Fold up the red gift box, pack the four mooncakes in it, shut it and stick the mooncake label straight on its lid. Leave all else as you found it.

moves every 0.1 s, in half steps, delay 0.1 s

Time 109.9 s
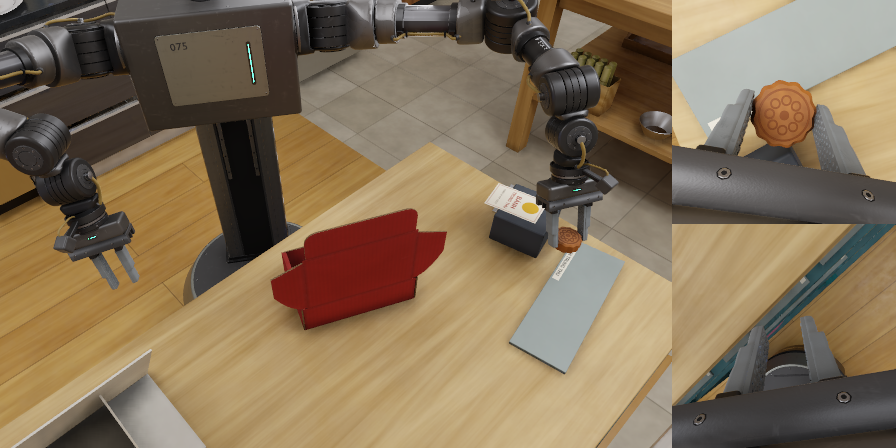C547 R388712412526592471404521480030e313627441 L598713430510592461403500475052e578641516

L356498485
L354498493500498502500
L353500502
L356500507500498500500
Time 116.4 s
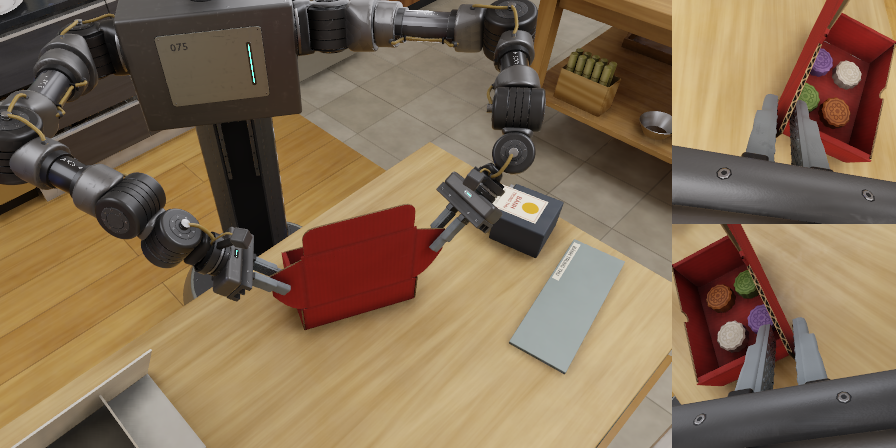C547 R467699399575565506504504400004e359640427 L530699419435565462446496584003e577643512

R502498518498562502500e484486502 L487498513500438498500
R504498520498572504500 L485498514500428498500
R508498517500576504500 L483498512502424498500
R510500517500576504500 L483500510502422498500e498486496
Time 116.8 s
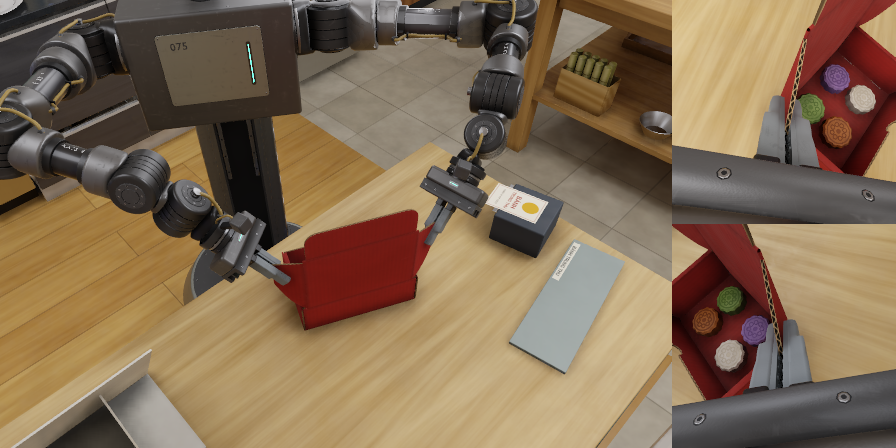C547 R467699402572566479469503405002e357637427 L528699421453566442420497560002e579645521

R512500515498574504500 L481500506502424498500e487472455
R514500515498574504500 L481500506502426496500
R513500511498568504500 L482500502502432498500
R513500507498562504500 L484502500504440498500
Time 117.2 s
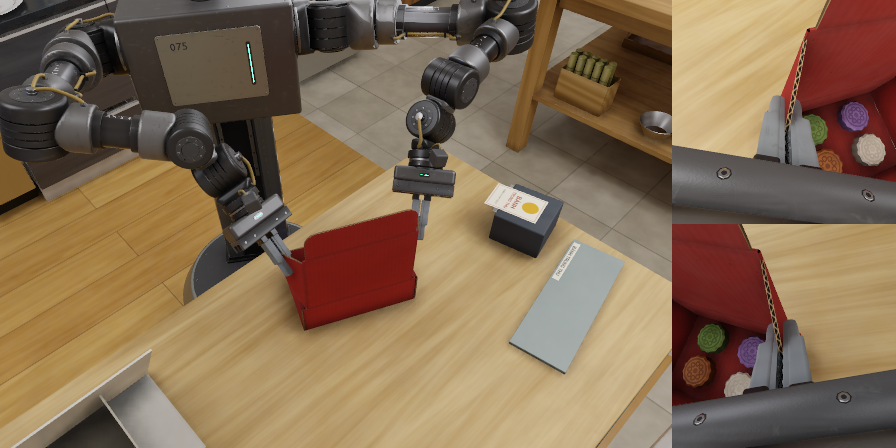C547 R469698406547567443422502438002e383630432 L524698423495567426400498506002e575639509

R513500505500558504500e633480558 L481502496504444498500e403408345
R513500505498558504500e632472572 L481502496502444498500e364386342
R511500505498548502500e608474569 L485500496502454496500e364396374
R504500504498526502500e559486542 L494500497502474498500e417444435
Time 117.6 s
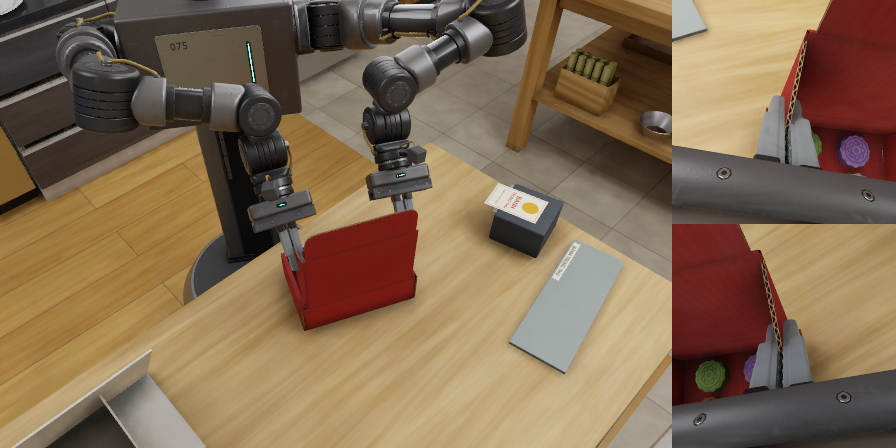C547 R472698407519568429404500473002e408626444 L521698423524567430406499467002e553619481

hold
hold
hold
hold
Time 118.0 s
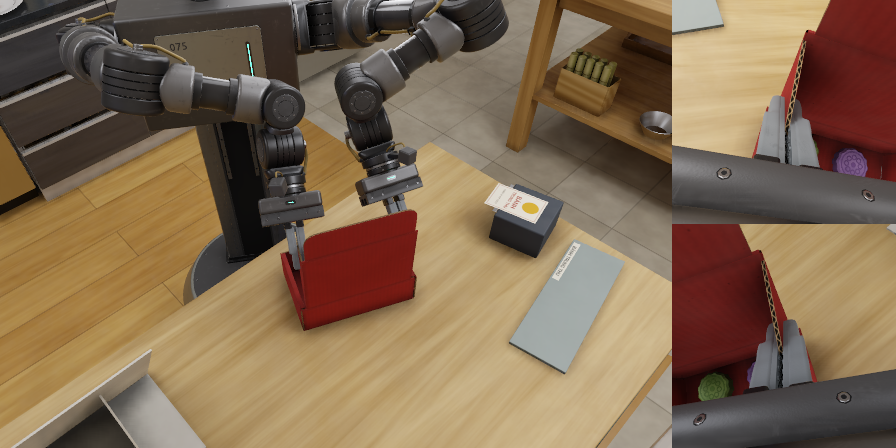C547 R472698407515568428402499480002e410625446 L521698422529567432408500461002e549617479

hold
R500500500500500500540 L500500500500498500540
R500500500500502500540 L500500500500498500540
R500500500500502500540 L500500500500500500540
R500500500500500500540 L500500500500500500540
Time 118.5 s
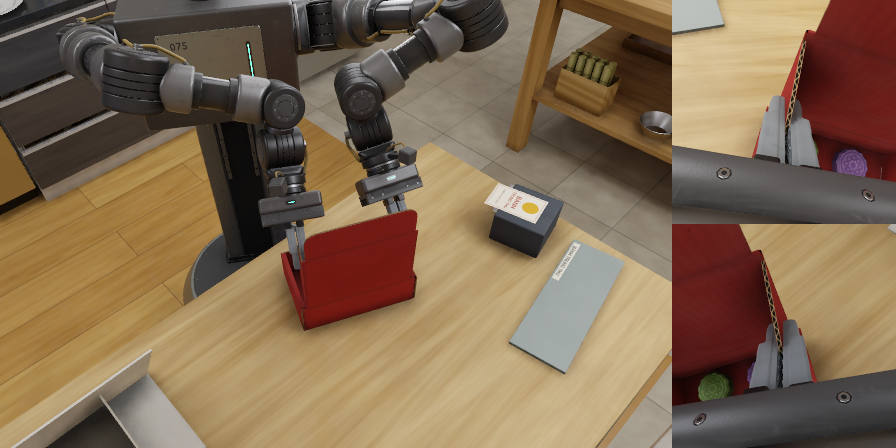C547 R472698407515568428402500480005e410625446 L521698422530567432408500460003e549617478

R500500500500500500527 L500500500500500500528
hold
hold
hold
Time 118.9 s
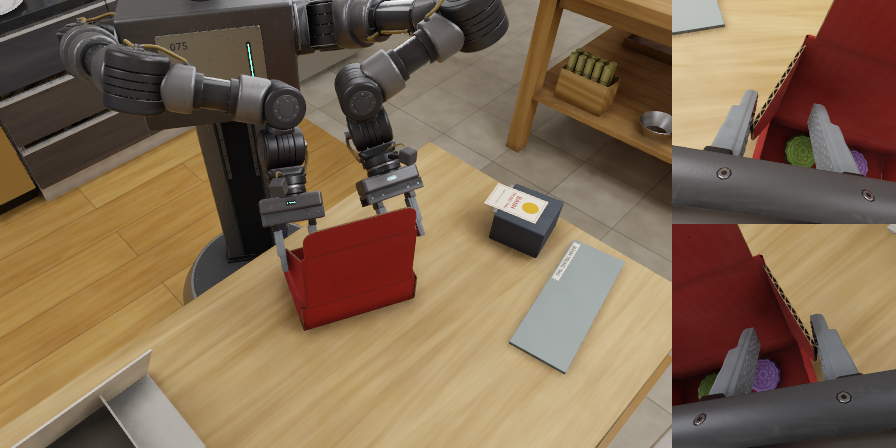C547 R472698407514568428402500480046e410625446 L521698422530567432408500460046e549617478

R493498507500496500500 L503498510500504500500e514496515
R478494516500486500500e469468491 L509496527500514500500e541498546
R458492525500476498500e442454482 L519492546500524502500
R443490528500468498500e414456469 L528490557500530502500
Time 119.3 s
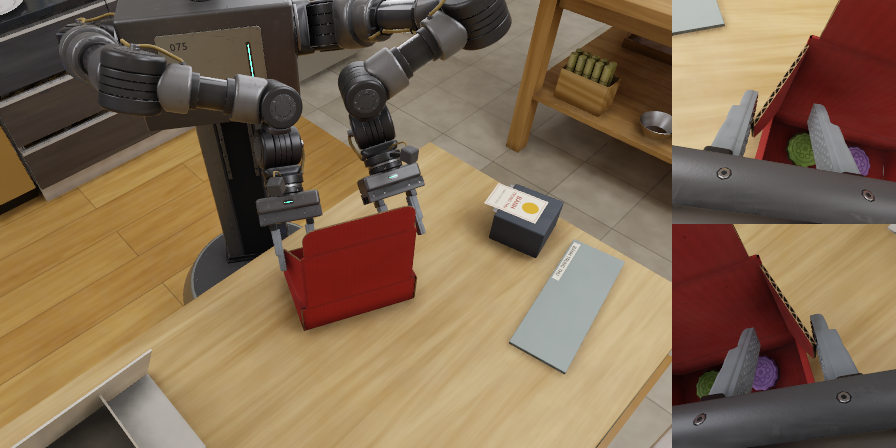C547 R471698408517568428403500476046e408623445 L522698424527567431407500464046e552617482

R434492519500466498500 L542494552500534502500
R431498493502464500500 L558498534500536502500
R433504471502464500500e349524442 L570502515498536502500
R443506456502466500500 L568502497498536502500
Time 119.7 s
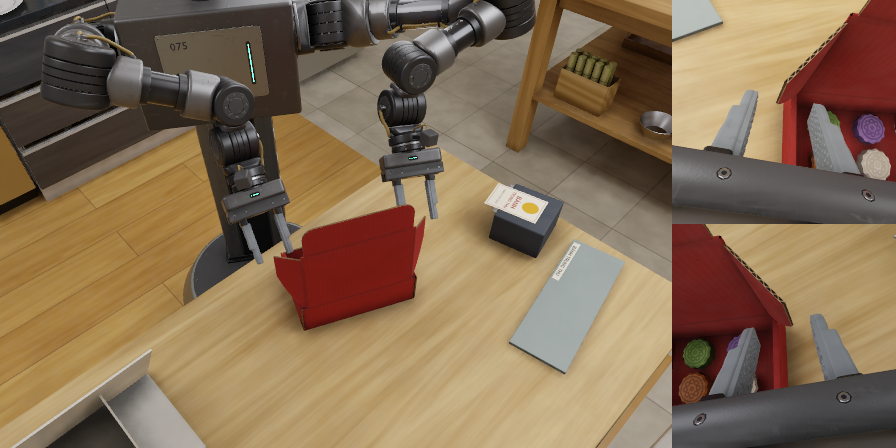C547 R459697411533567434410500456046e388617438 L530697434511568428401499484046e574630511

R456506448502466498500 L560502481498536502500
R484506441500468498500 L544504461498532500500
R510506443500472498500 L524506447498528500500
R537506466500476498500 L491506451498526500500
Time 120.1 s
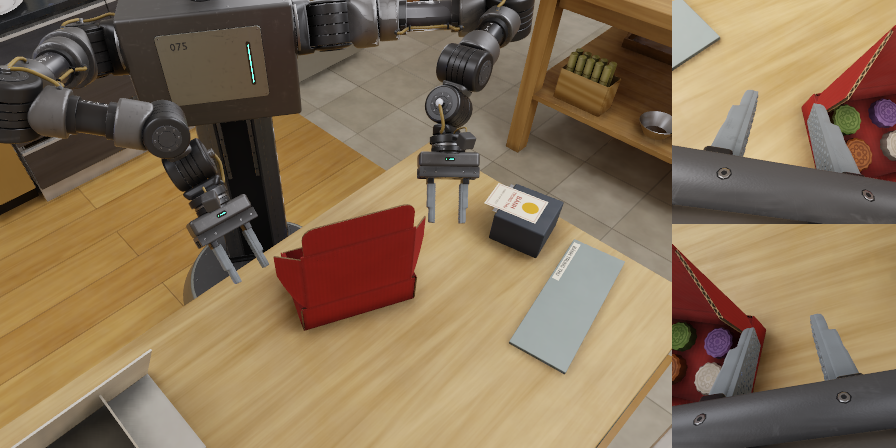C547 R451698401549567444424501435046e360627430 L542698429492567427400499510046e581644531

R551504492502474498500 L462504468498528502500
R556502516502454498500 L448500483498544502500
R549496523502434496500 L447498490498564502500e495494476
R546498519501420494500 L448498487498578504500e492486463
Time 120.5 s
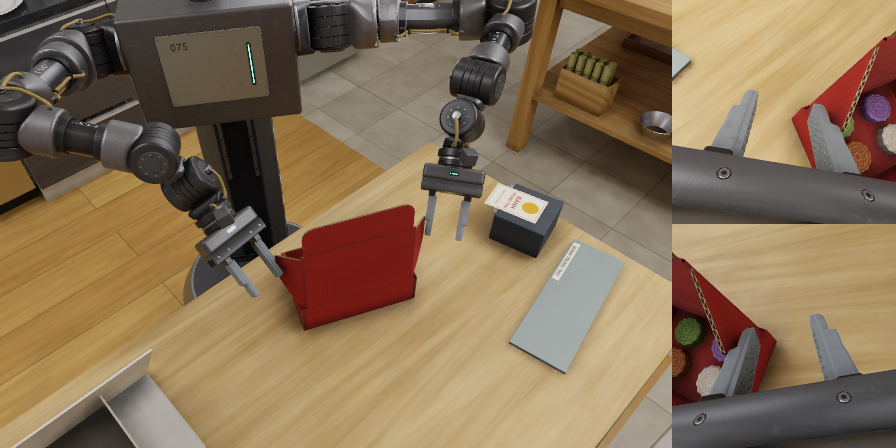C547 R460699399558568455438502422046e360631429 L536699423477567429404498529046e580644527

R550498513501416494500 L448500479500584504500
R557500508501416494500 L449500475500584504500
R559500506502418496500 L451500473498582504500
R557500502502426496500 L453500471498574504500
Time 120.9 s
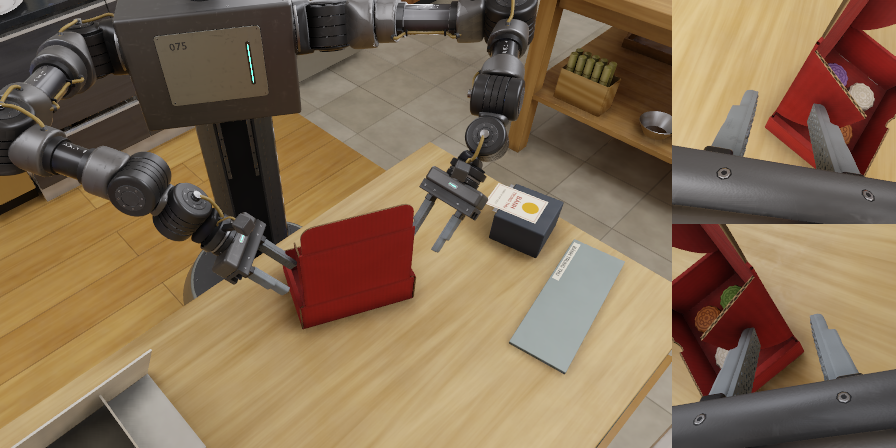C547 R469699402575566493487504401046e360637427 L526699420443566452433496574046e578640516

R552500498500438496500 L457500470498562504500
R534500500500462498500 L471500477500536502500
hold
L496500500500502500500
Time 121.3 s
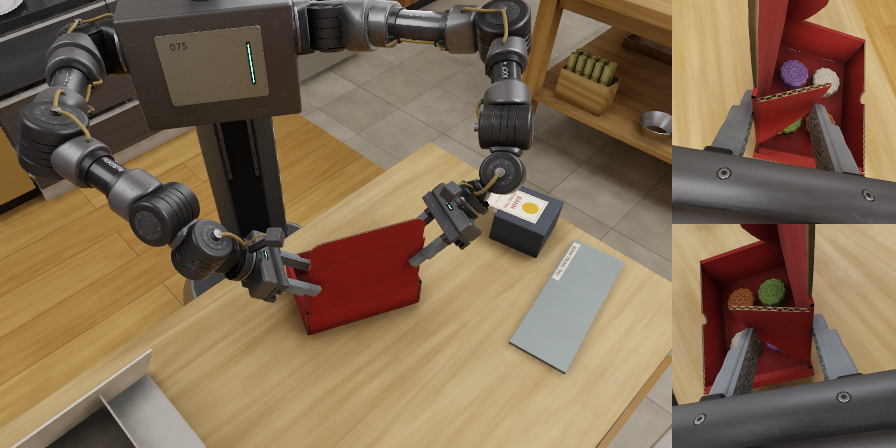C547 R479699401572565526530504405047e379640429 L519699414426564479470496595046e568636495

hold
hold
hold
R506502499500500500460 L496502496500500500460
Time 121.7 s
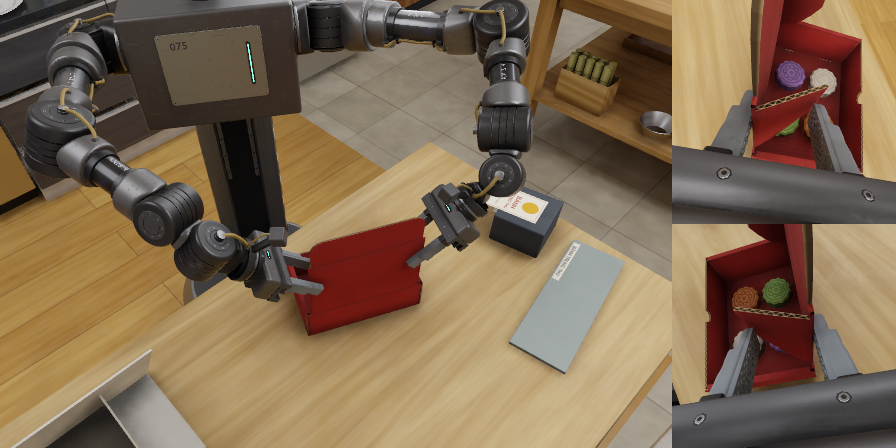C547 R479699402572565526530504405047e379640429 L518698414426564479470496595046e569636495

R510500503500500500460 L490502497500500500460
R515500506500500500460 L485502496500500500490
R515500506500500500468 L485500496500500500460
R513500505 L490500497
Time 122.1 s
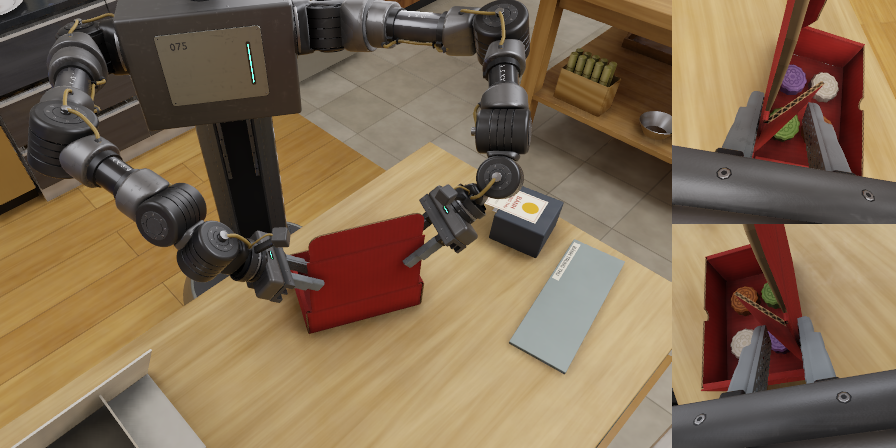C547 R480699402572565525530504405019e380640430 L517699414426564480470496595036e568637495

R506500503
L498500500
hold
hold
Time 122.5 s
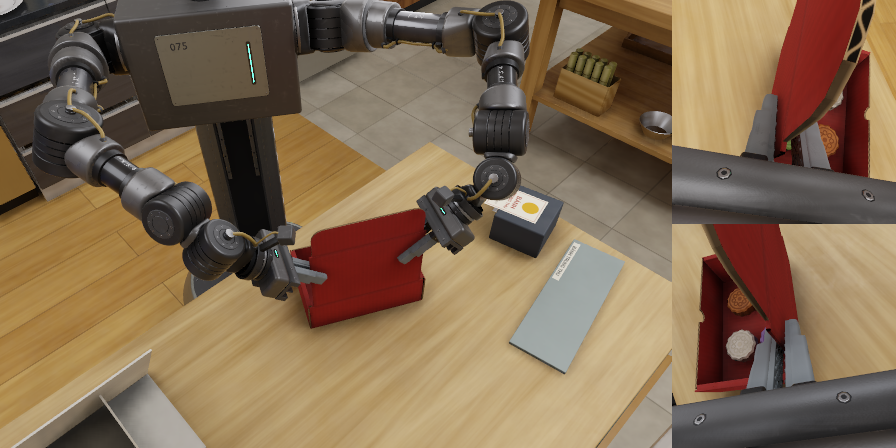C547 R482699403572565526531504405005e382640430 L516699413426564480471496595010e568637494

hold
hold
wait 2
L500500500502496498528
hold
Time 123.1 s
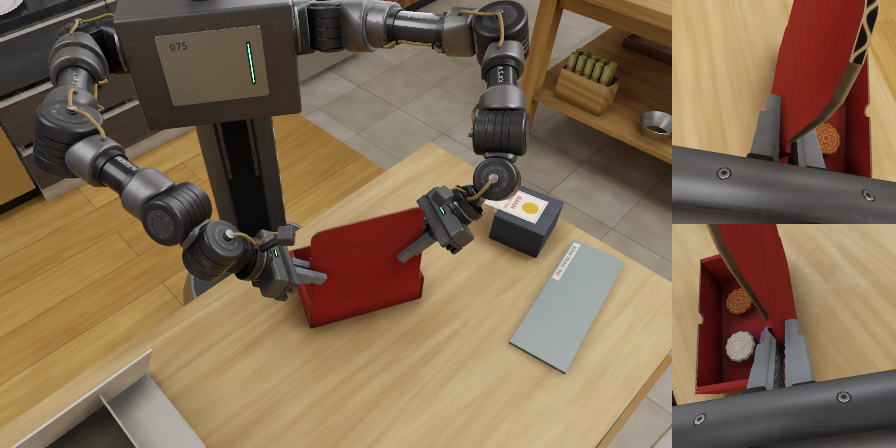C547 R482699403572565526531504405005e382640430 L516699414425564481472496596008e568637494

hold
L500500498500498500500
hold
hold
L511498505
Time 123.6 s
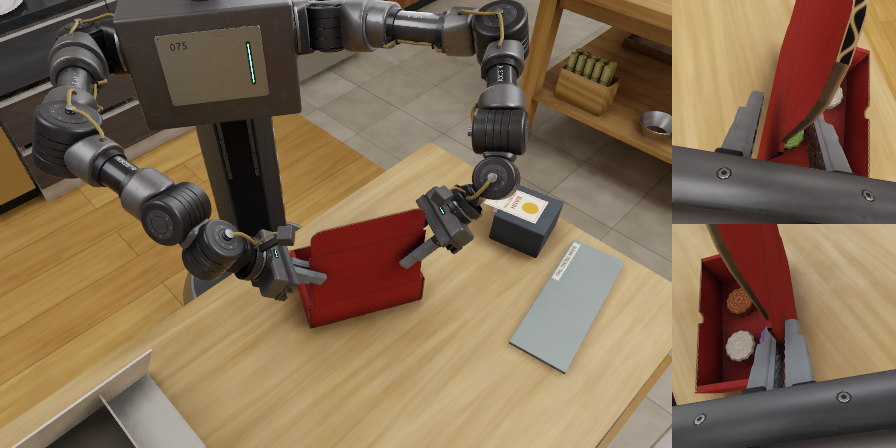C547 R482699403572565526530504405005e382640430 L516699413426564480470496595037e568637494

L530496515
L551494523498500500500
R500500500500500500500 L563492527498502500500
L569488525
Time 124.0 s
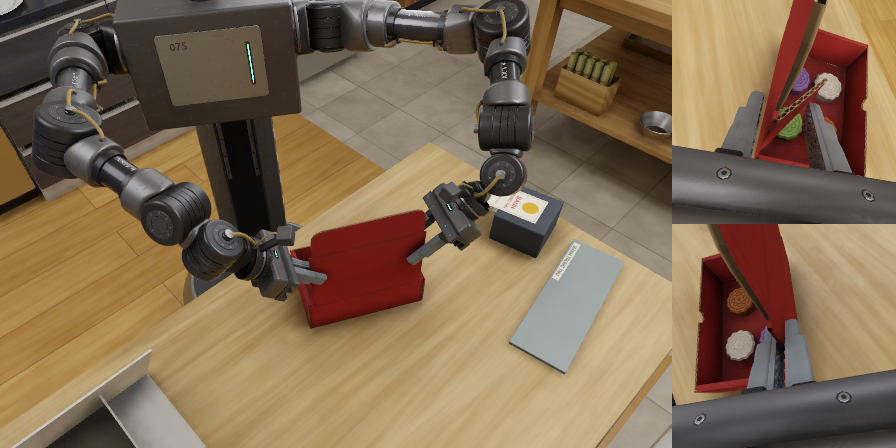C547 R482699403572564525530504405005e381640430 L522698416426564479470496595037e570636498

L568484515498502498500
L561470487
L551452448
L520432423499500494500
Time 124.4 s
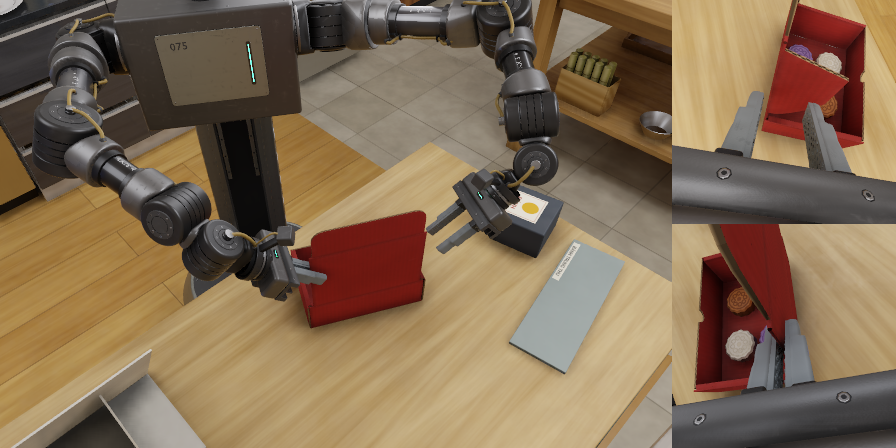C547 R482699403572565525530504405005e381641430 L535694417426564479471498596037e568632496

R498500500 L477420420494500485500
L434416433491500475500
L406420446489500471500
L387438458489500477500
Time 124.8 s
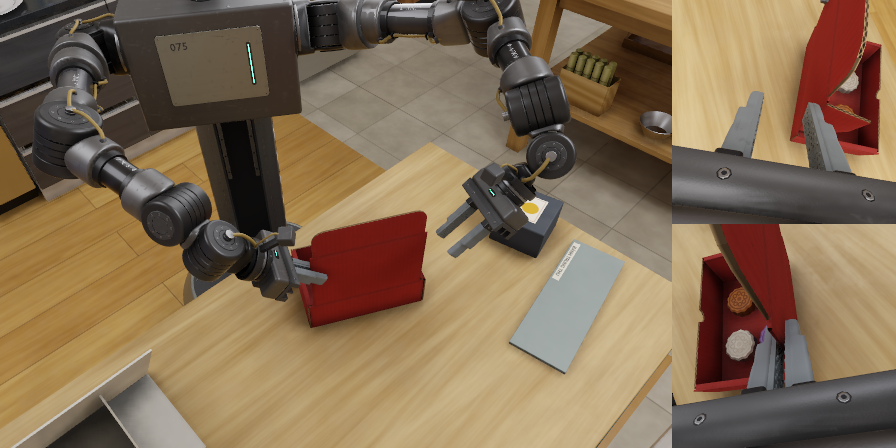C547 R482699403572564526530504405005e382640430 L532681404432570477471503596037e560624488

L371462464494500485500
L370484472497498492500
L375494477
L399498497504500502500
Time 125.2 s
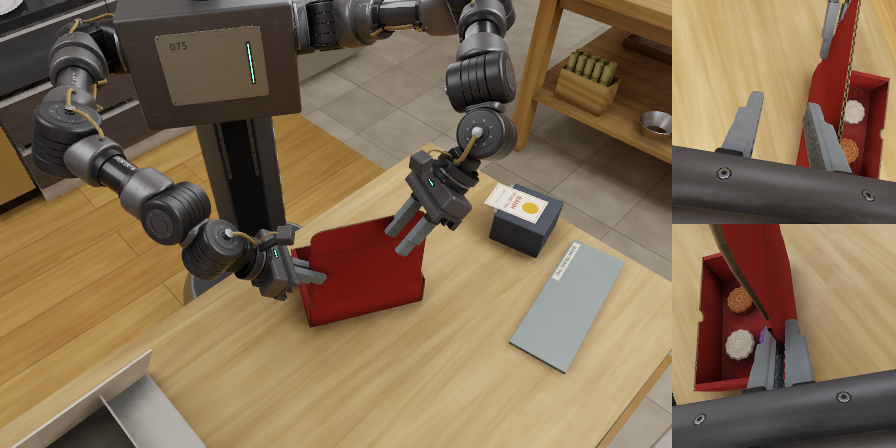C547 R482699403572564526530504405005e381640430 L506672396441577474472511595037e551616481

L428498524511500505500
L457506545517500506500
L472518553523500508500
L477536547527500509500
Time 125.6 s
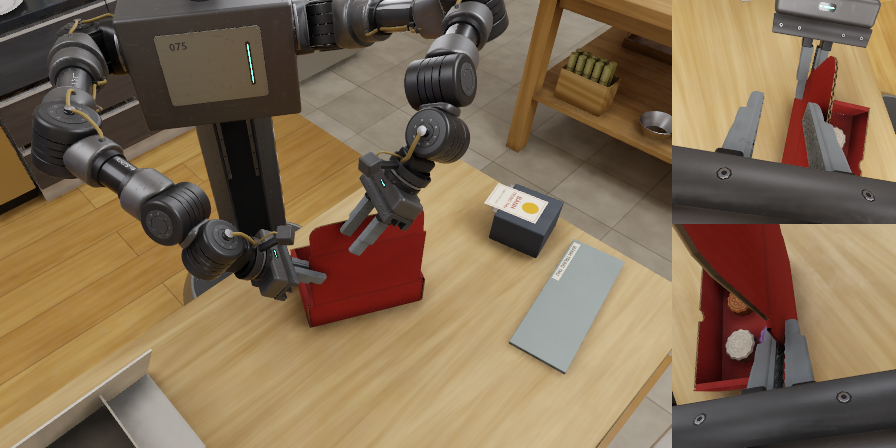C547 R481699403572564526531504405005e381640430 L493672400440577478471505596036e550616480

L476554535527500509500
L478564520525502507500
L481562510523500508500
L486548503519500506500
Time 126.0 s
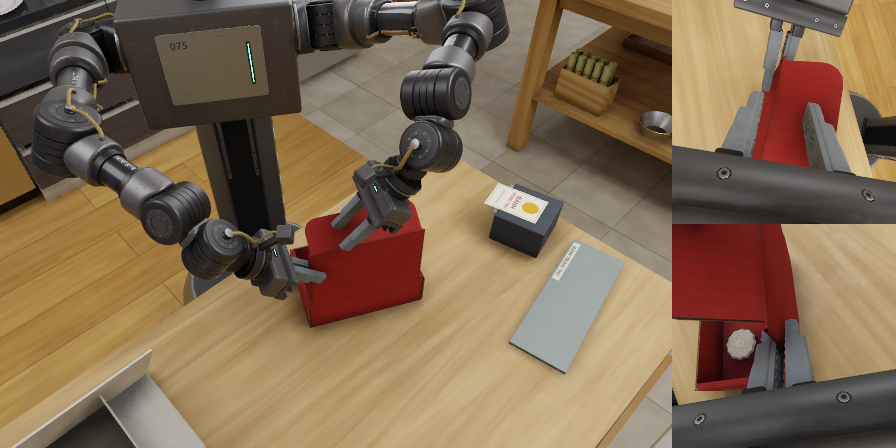C547 R481699403572565526531504405005e381640430 L490679407436576491472487595036e550620478

L490530501
hold
L498508500
hold
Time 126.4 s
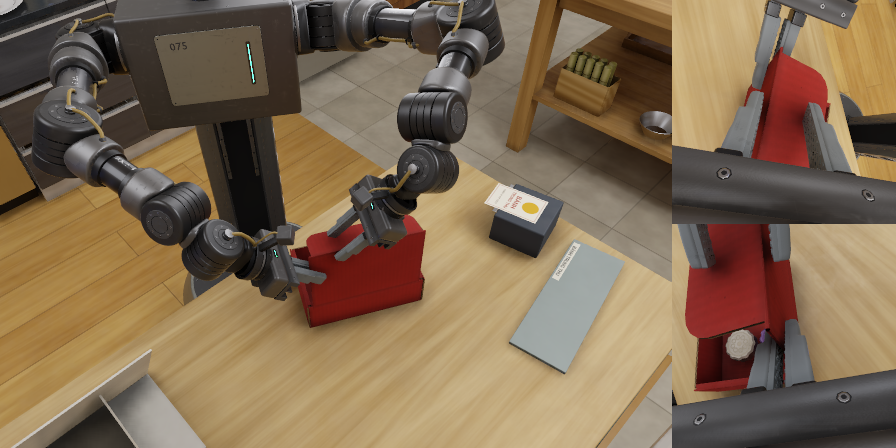C547 R481699403572564526531504405005e382640430 L488685408434575498473478594037e549624475

R502500498500502500540
R502500498500502500540
R500500498500502500540
R500500500500500500533 L502504498500500500500
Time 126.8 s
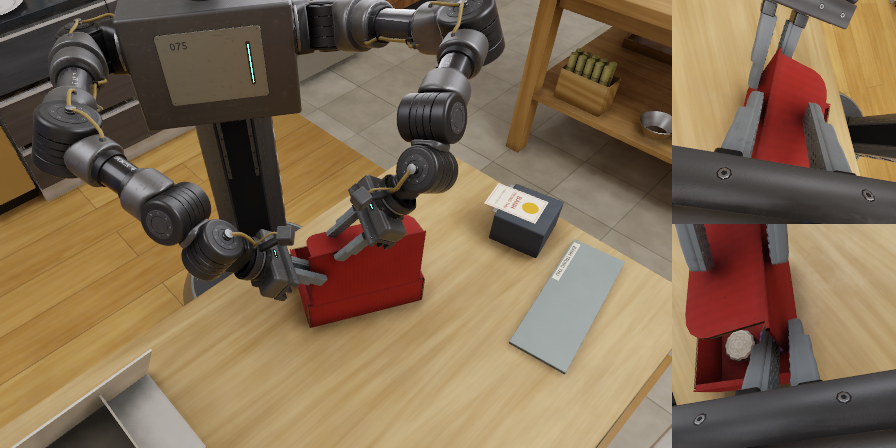C547 R482699403572564526530504405025e381640430 L487685408434575498472478594037e549624475

hold
hold
R498500500
R480498498500502500500
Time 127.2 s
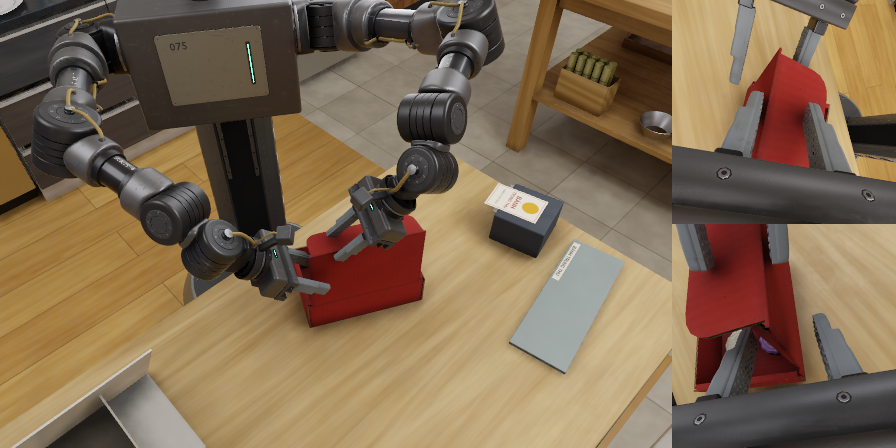C547 R481699403572564526530504405051e381640430 L487685408433574498473478594037e549624475

R459494496500504500500
R441492494498506498500
R435496493498506498500
R449516479494510499500
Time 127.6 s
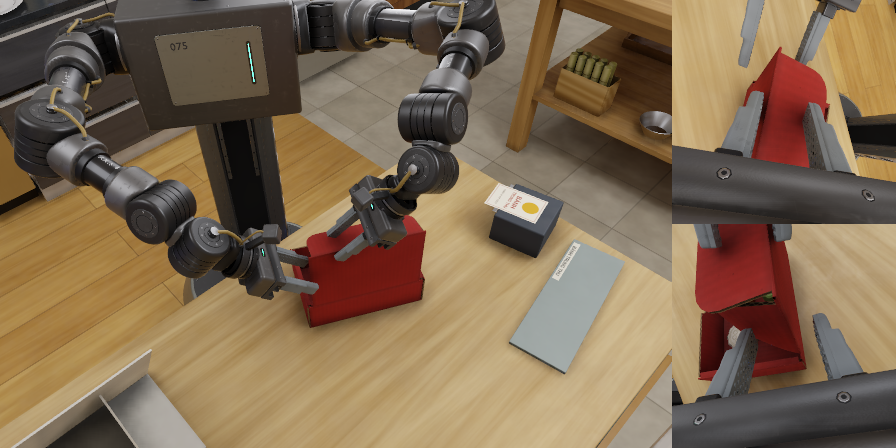C547 R473698402573564523528503404051e369638428 L488685408433574498473478594037e549624475

R472536463490512499500
R495554450486514500500
R506562443484516500500
R512564444484516500500
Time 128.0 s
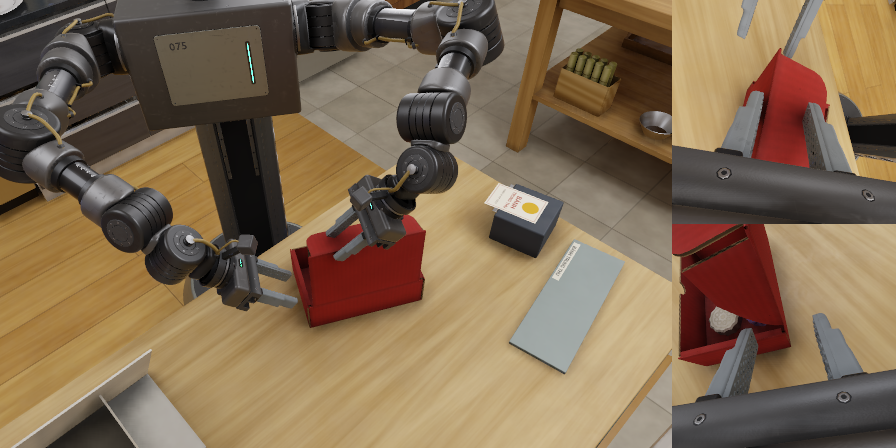C547 R468703396575565514521497402051e366641427 L487685408433574498473478594037e549624475

R515564448484516500500 L502506502498500498500
R528558459486514500500 L498512518487500495500
R539552474488510499500 L494516537475502493500
R553540492494506499500 L490522553465504490500
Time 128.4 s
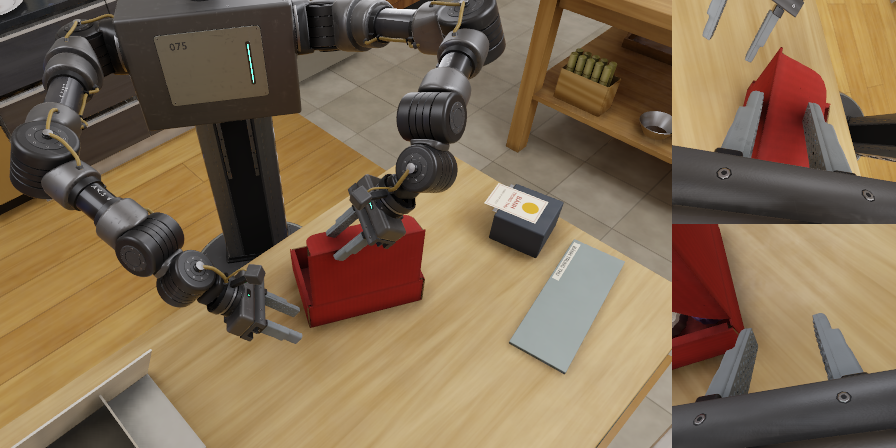C547 R472717386576565499510486401051e374652427 L487686410435575495472483595037e553625479

R557530506 L487526562458504486500
R548522519498502500500 L485538566452502487500
R533516525 L485548564450500487500
R515508529 L486558560452500487500
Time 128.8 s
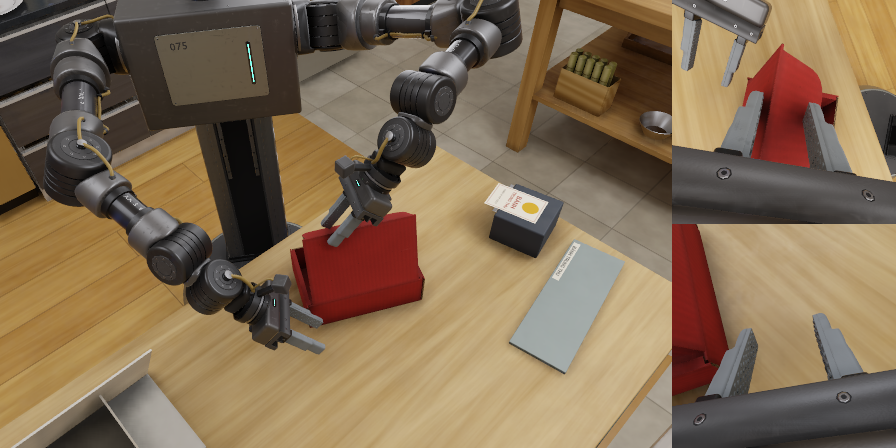C547 R482722387576565496508484402051e382656429 L484691421440576474474513596037e564629491

R503502526 L487562550454500487497
R496500515 L490564539456500487496
L493562531461500488509
L496558521465500490500
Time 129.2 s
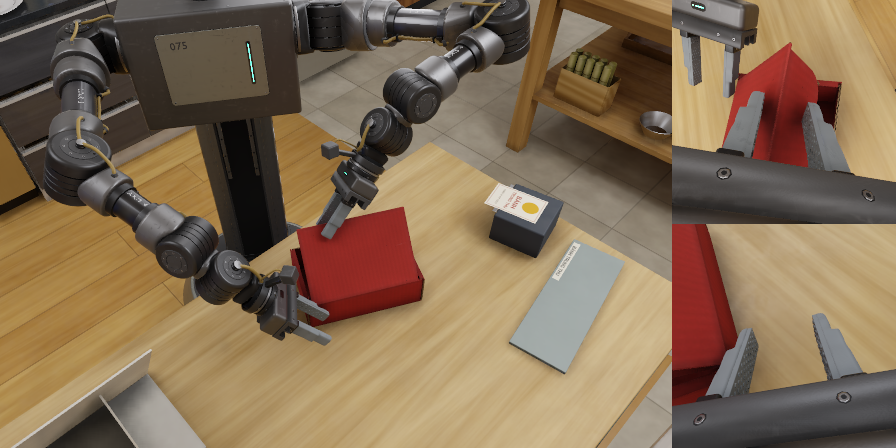C547 R483723391576565495508483402050e380655429 L481700430446570454476540588035e569636497

L498554516467500489500
L497548512471498491500
L499538510475498493500
L501524506
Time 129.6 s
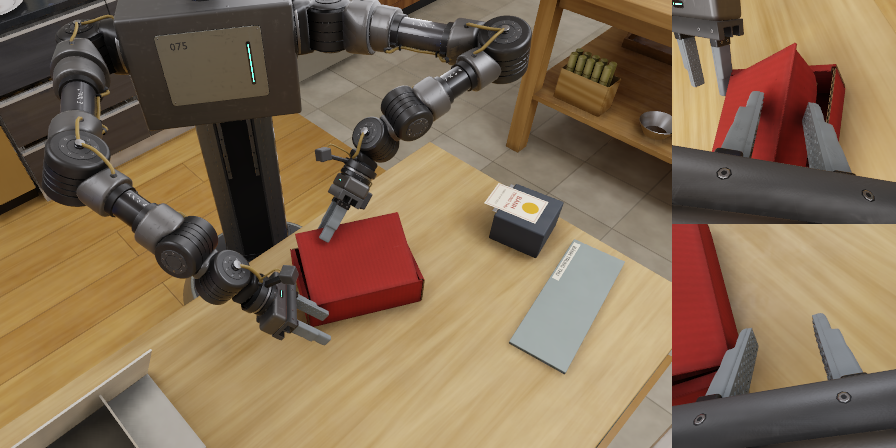C547 R483723391576565495508483402050e380655429 L480711435450560437479562576037e573652501

L502512502
hold
hold
hold
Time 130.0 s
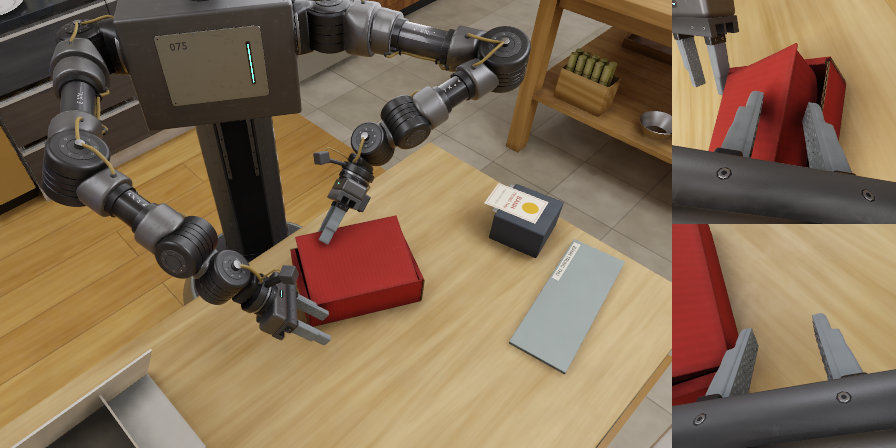C547 R483723391576565495508483402050e380655429 L480713436451558435480565573037e573654501

R500504504500500500460 L500508504519500504507e494472485
R500504504500500500460 L499514508539500510500
R500504504502500500460 L499520508556500514500
R496498500500500500460 L499526508562500515500
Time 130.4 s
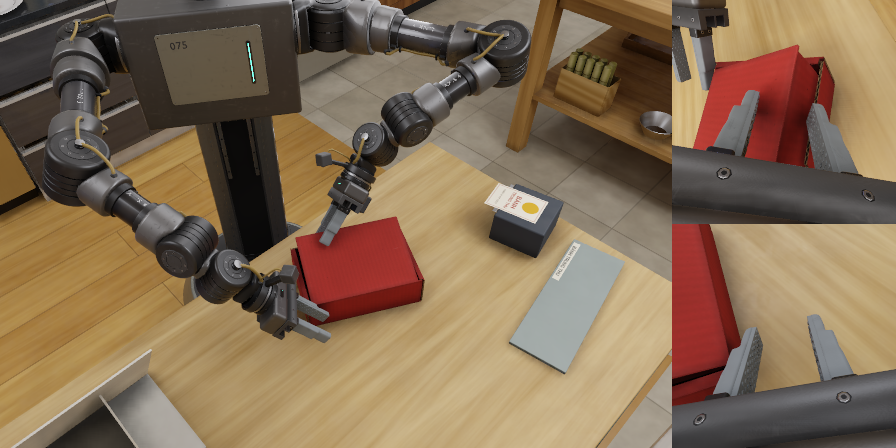C547 R483723392576565495508484402035e380655429 L480714437448565445478552582044e572649499

R483482492 L501526506556500514500
R464464484 L500522504543500509500
R445448478 L498514502525500505500
R429440477502500502500 L498502500
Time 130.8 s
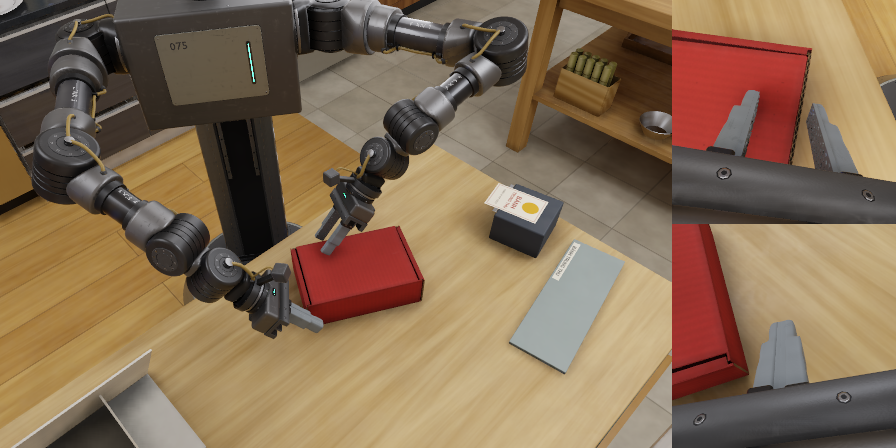C547 R478719390576565495508483402000e377653428 L480719438442575469475520595044e569645494

R408444488503506508500e423436494 L498478500
R388454504505512513500e407424500 L502454500500498502500e501468510
R372466522508518519500 L516444496505486513500
R364474529509522523500 L530448495513472527500
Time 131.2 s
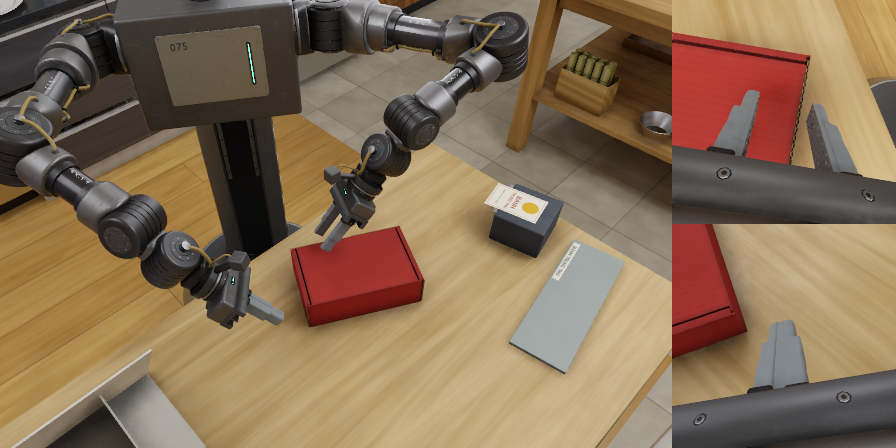C547 R457708389570571492502487401000e357637427 L481712438440574469471515594044e569640496

R364476531509522525500 L545466491519460542500
R367478532509522527500 L555480488519454550500
R364478531509522527500 L561492487522450554500
R368480530509520525500 L559492488522448554500
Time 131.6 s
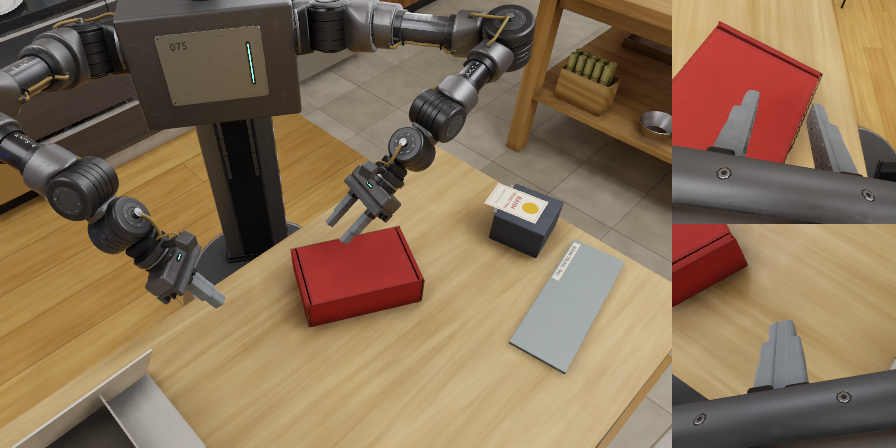C547 R430704395556582486488491401000e339625432 L491707435430558459444490582044e577648511

R390482526508518519500 L557490486522448554500
R418488519508514515500e460464524 L557490486522448554500
R453494509 L559492488522448556500
R482500504503502506500 L561492487520448556500
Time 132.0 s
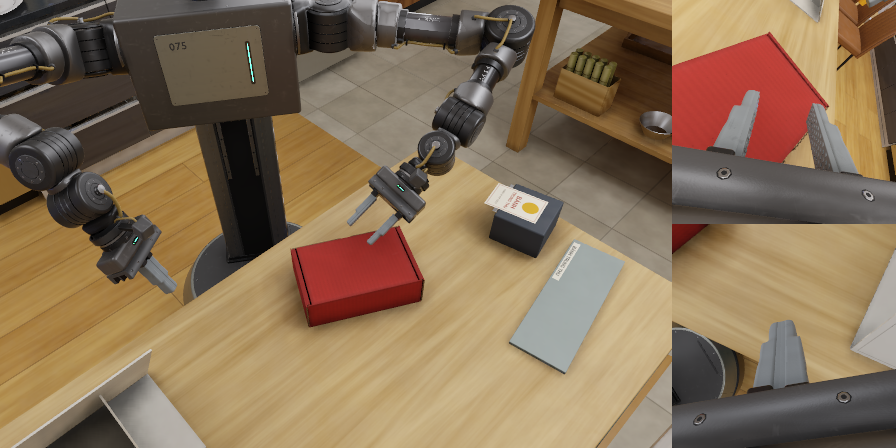C547 R414701399546587485480494402000e330619437 L500705433429542444430459558044e580653522

L561492487520448554500
L559490486522448554500
L557490488522448554500
L557490488522448554500
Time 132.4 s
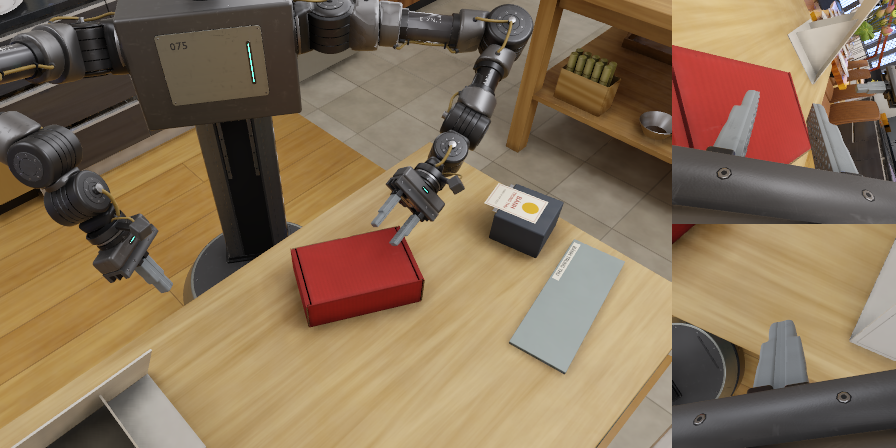C547 R413701399545588485480494402000e329618437 L513703430441526423439424521044e581658534

L559490488522448554500
L557490488522450554500
L557490488522448554500
L557490488522450554500
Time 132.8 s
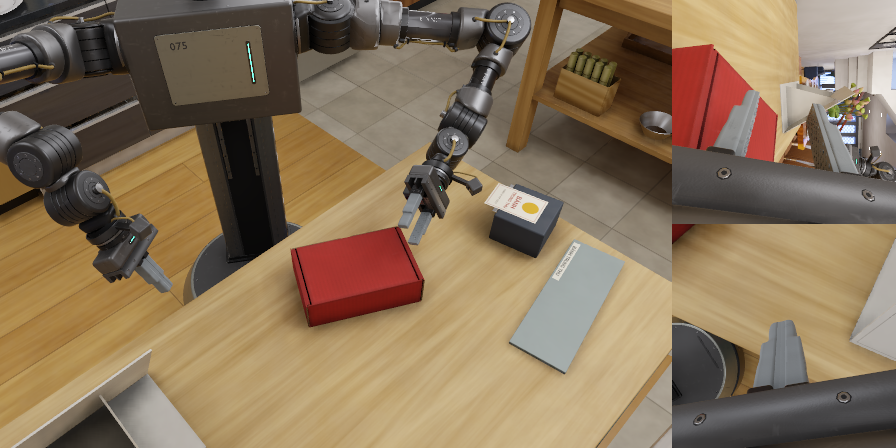C547 R413701399545588485480494402000e329618437 L525702428462521410468406492044e581658538

L553490488519452550500
L545492489516460540500
L527496493511474525500
hold
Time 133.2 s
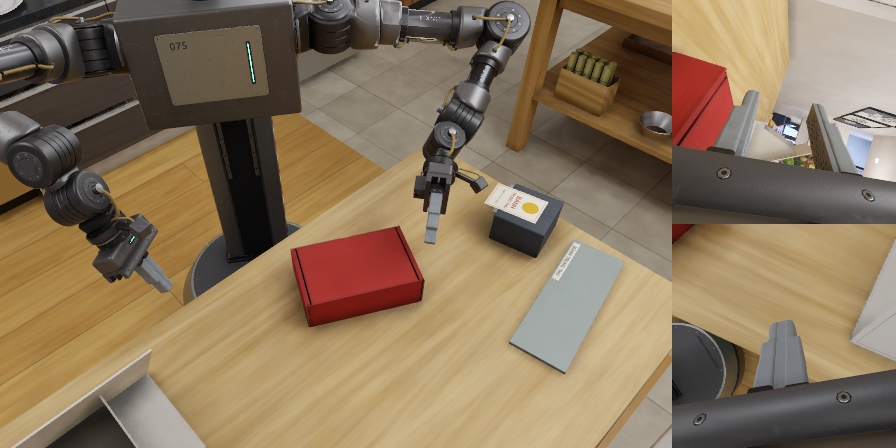C547 R413701399545588485480494402000e329618437 L533700426480523405499403477044e581658539

L500500500500498502500
hold
L500500500
B500500504
